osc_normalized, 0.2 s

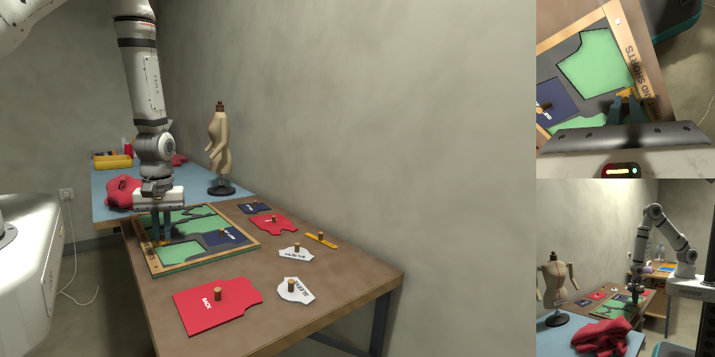R 352 259 29, 1 0 -100, -94 33 0, 12. Base. Camera 228 -401 336, 53 81 -24, 84 -55 2

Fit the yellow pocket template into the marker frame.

[0.000, 0.000, 0.000, 0.000, 0.000, 0.000, 0.57, 0.000, 0.000, 0.000]
